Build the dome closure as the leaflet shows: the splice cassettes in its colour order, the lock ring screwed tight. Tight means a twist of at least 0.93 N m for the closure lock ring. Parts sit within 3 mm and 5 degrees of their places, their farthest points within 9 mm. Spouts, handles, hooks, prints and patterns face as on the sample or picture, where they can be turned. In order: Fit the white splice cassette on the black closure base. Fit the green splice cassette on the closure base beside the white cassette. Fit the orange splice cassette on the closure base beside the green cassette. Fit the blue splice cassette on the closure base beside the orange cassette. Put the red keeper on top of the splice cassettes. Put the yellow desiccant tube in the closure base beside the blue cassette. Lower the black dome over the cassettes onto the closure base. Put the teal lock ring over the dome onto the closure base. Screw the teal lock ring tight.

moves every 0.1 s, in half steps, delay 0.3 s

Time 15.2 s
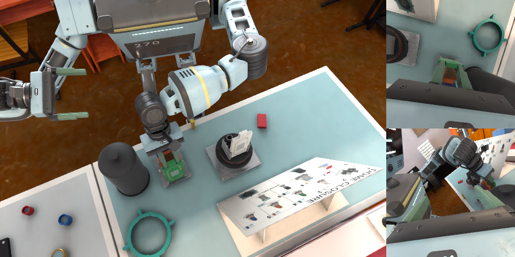C562 R421650360596523518510531406110e350700389 L475697326515594469409500458023e532645383

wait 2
L500498500
L500484500
L498464500
L498440500
L500418500
L506404502
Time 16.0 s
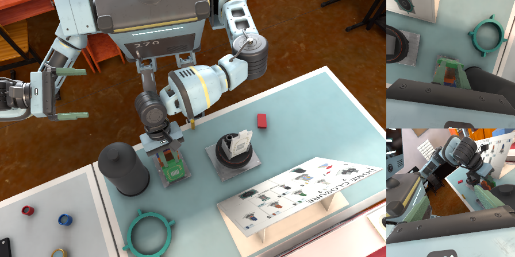C562 R421650360596523518510532406110e350700389 L475694326515594469409500458023e532643384

L513402507
L531412513
L550424520
L572446530
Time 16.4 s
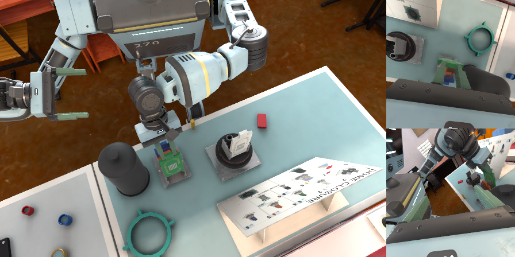C562 R421650360596523518510531406110e350700389 L475676327515594469409500458023e531633386

L585470537
L593488540
L593496540
L593502538
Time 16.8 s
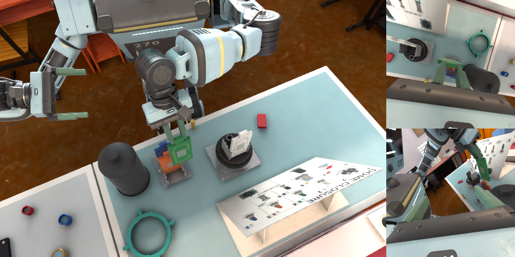C562 R421650360596523518510532406110e350700389 L490661333515594468409500458023e545627391

L593504534
L592506528e574510546
L584508523e564510546
L561506517
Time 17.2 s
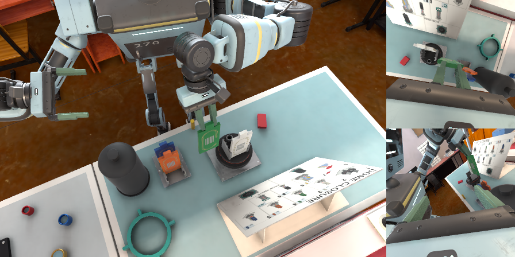C562 R421650360596523518510531406110e350700390 L508661340514594468409500458023e565630400

L541504511
L520502504
hold
hold
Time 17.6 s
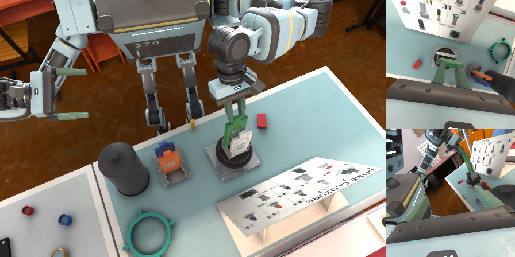C562 R421650360596523518510531406110e350700389 L525662345514594469409500458023e576632408

hold
L502508498502500500500
L502518494
L502524494
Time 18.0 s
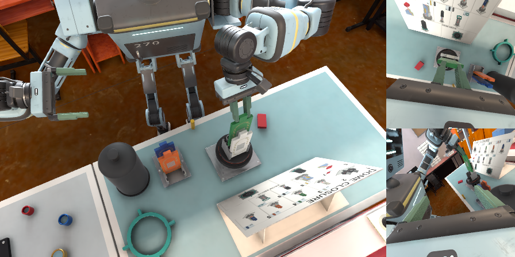C562 R421650360596523518510531406110e350700389 L526662345515594469409500458023e576632408

L500524498
L500530502
L500542502
L502556500
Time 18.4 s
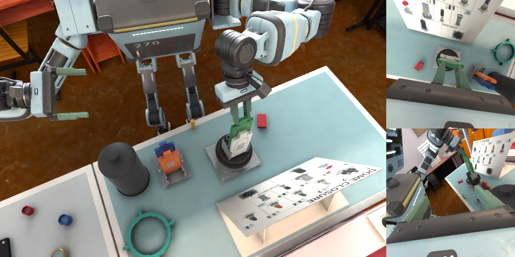C562 R421650360596523518510532406110e350700389 L527666344515594470409501458023e577634408

L502562498
L502558498
L500550500
L500526500
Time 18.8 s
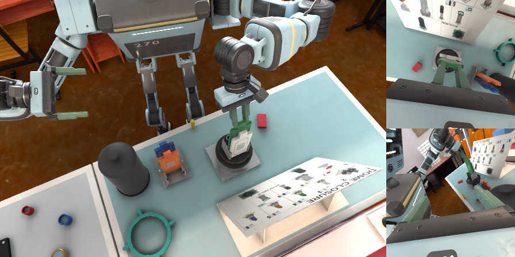C562 R421650360596523518510531406110e350700389 L527675345515594469409500458023e579639408

L500504500
L502498500
hold
L500498500
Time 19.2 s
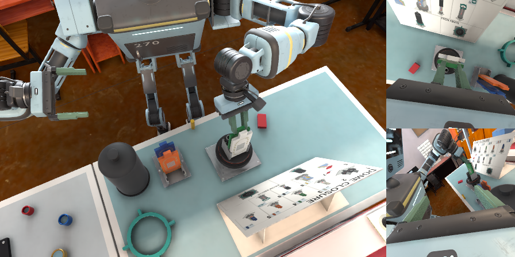C562 R421650360596523518510531406110e350700389 L527679345515594469409500458023e579641408

hold
hold
hold
hold
L500496500
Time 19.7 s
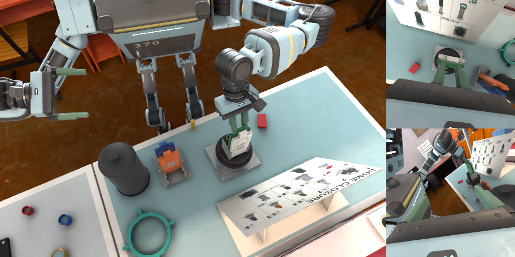C562 R421650360596523518510531406110e350700389 L527679344514594469409500458023e579641408

hold
hold
L500500500
hold
hold
hold
L500500500500500500523
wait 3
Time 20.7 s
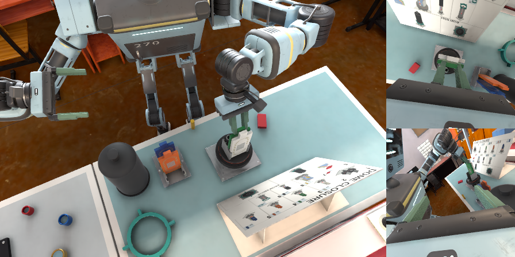C562 R421650360596523518510531406110e350700389 L527679344514594470409500458029e579641407

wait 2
L500498500
L500484502
L498464502
L480452496
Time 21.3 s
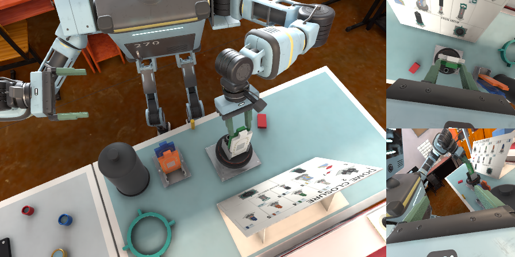C562 R421650360596523518510532406110e350700389 L527679344514594470409500458046e579641407

L457454490
L429480486
L409514482
L401534480
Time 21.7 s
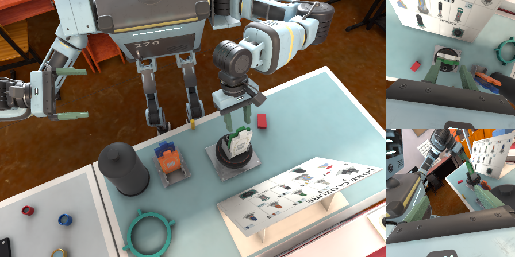C562 R421650360596523518510531406110e350700389 L520669343514594470409500458046e575636405

L399536479
L399536481e421504457
L399536481498502500500e413500461
L399536481e411506464
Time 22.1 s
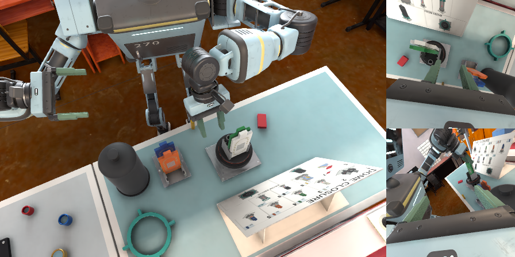C562 R421650360596524518510532406110e350700389 L498676339515594470409501458046e559637394

L401536482e410516468
L421548485500500500500
L445560489
L472560494
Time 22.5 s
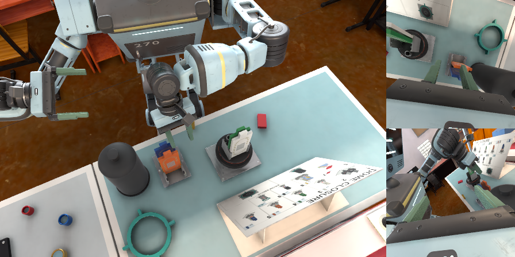C562 R421650360596524518510532406110e350700389 L479683335515594469409501458046e540638386

L492548497
L500526500
L502510502
hold
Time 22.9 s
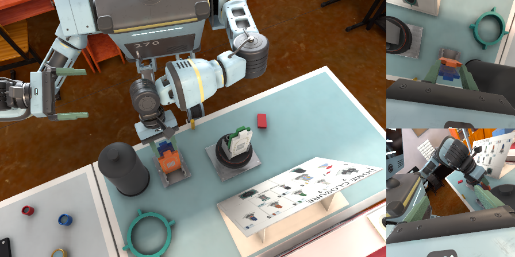C562 R421650360596523518510531406110e350700389 L471695334515594469409501458046e533644384

L500500500
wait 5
L500502500500500500460
L500502500500500500460
L500500500500500500462
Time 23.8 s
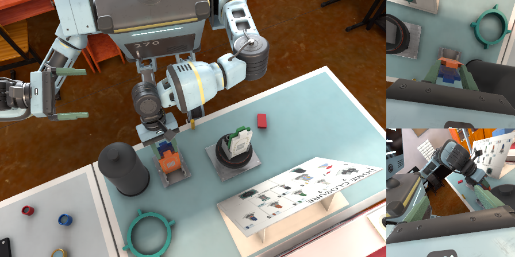C562 R421650360596523518510532406110e350700389 L471697334515594469409501458046e533645383

hold
hold
hold
hold
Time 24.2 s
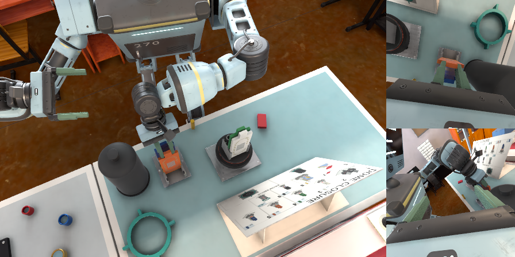C562 R421650360596523518510531406110e350700389 L471697334515594469409501458023e533645383

hold
L500494500
L500478500
L500456500
L500432500
L502414500
L508404503
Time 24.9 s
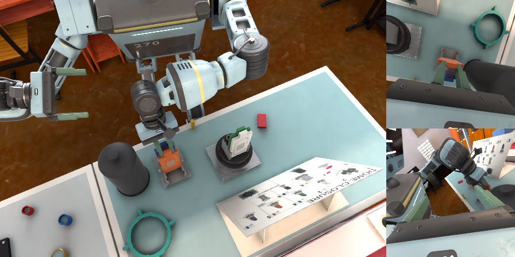C562 R421650360596523518510532406110e350700389 L471690334515594469409501458023e533643384

L520404506
L539412511
L559428517
L579454521e570462532
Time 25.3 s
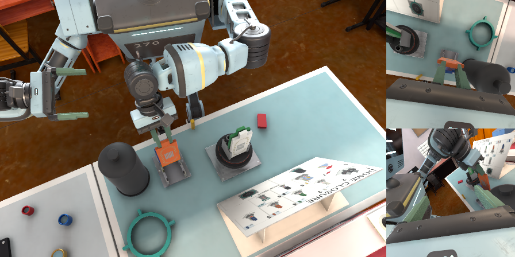C562 R421650360596523518510531406110e350700389 L473672335515594469409501459023e533633386

L592478526e585468539
L598490528500498500500
L596500528
L596502526
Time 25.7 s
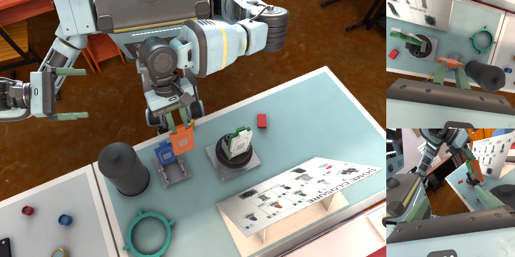C562 R421650360596523518510531406110e350700389 L490661339515594469409501458023e548625393

L596506526
L590506524
L579506521
L557506515
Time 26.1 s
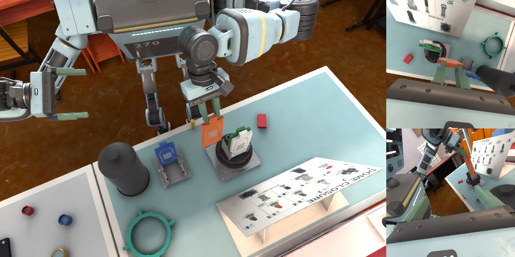C562 R421650360596523518510532406110e350700389 L511661345515594469409500458023e567628402

L535504509e524502522
L514502503
hold
hold
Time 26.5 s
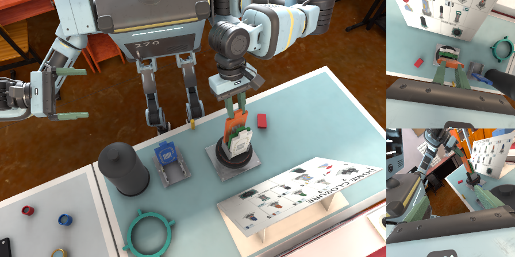C562 R421650360596523518510532406110e350700389 L524662349515594469409500458023e577631409

hold
L502508496
L502518494500502500500
L502524494
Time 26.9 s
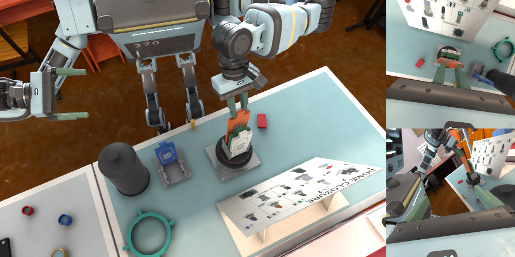C562 R421650360596523518510531406110e350700389 L525663349515594469409501458023e577630410

L502524498
L500532500
L500542500
L500558498
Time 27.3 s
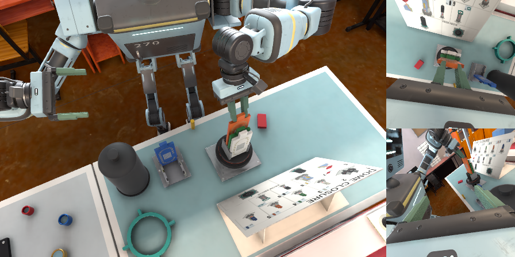C562 R421650360596523518510532406110e350700389 L525667348515594469409501459023e578633409

L502570498
L502570496
L502560498
L502536498
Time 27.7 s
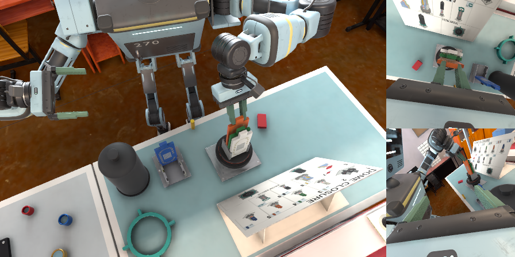C562 R421650360596523518510531406110e350700390 L525674348515593468409500459023e579636409

L502514498
L502508498
hold
hold
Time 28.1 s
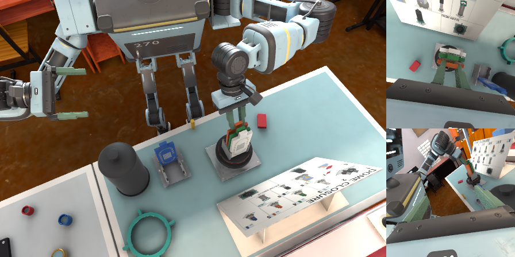C562 R421650360596523518510531406110e350700389 L525679348515594468409500459023e580639409

L502516498
L502522498
L502532498
L502534498
L502516498
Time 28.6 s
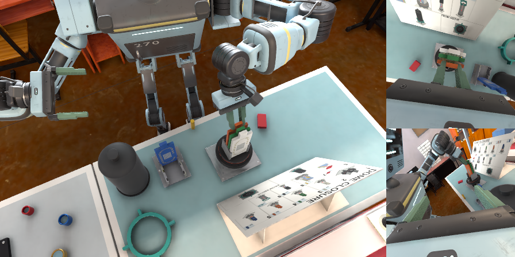C562 R421650360596523518510531406110e350700389 L525679348515594468409500459023e580639409

L502500498e498490502
L502498498
hold
hold
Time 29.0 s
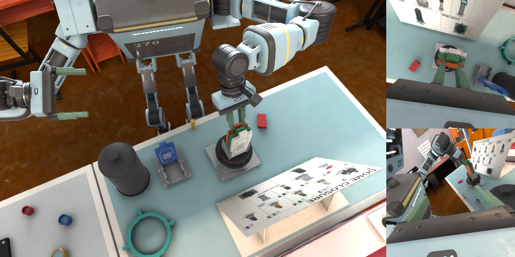C562 R421650360596523518510531406110e350700389 L525680348515594468409500459023e580639409

hold
L500498502500500498523
hold
hold
L500500500
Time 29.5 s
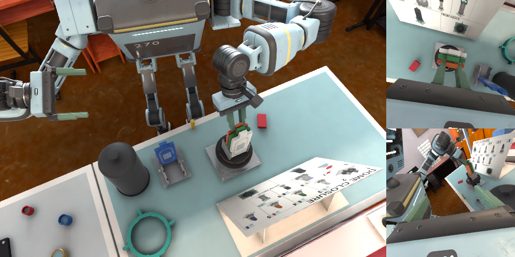C562 R421650360596523518510531406110e350700389 L525680348514594469409500459023e580638409

hold
hold
hold
hold
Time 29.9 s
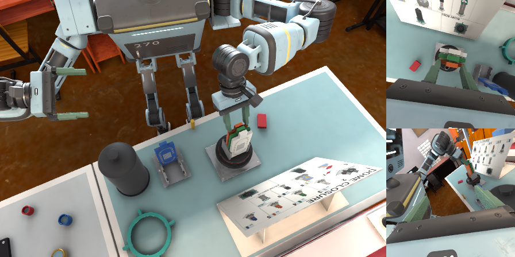C562 R421650360596523518510531406110e350700389 L525680348515594469409501459046e580638409

L500490500
L500470500
L486456499
L462452495
L434472492
L413506489
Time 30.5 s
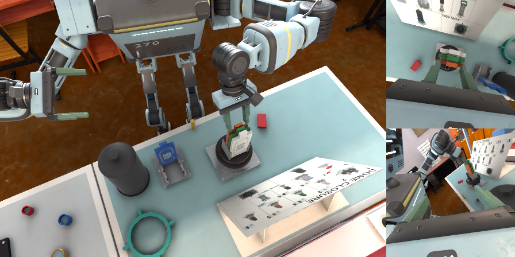C562 R421650360596523518510531406110e350700389 L525675348515594469409501459046e578636409

L399528487
L395534487500498502500
L397536489e421500455
L397536489
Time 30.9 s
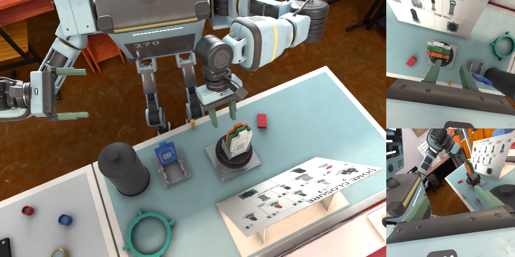C562 R421650360596524518510532406110e350700389 L506673346515594469409501459046e565633399

L397532487
L397534487
L410544490
L434558492
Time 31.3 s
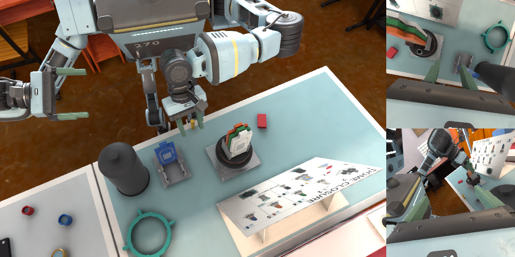C562 R421650360596524518510531406110e350700389 L486680343515594469409501458046e546634389

L462560495
L486552499
L498534500
L502516500
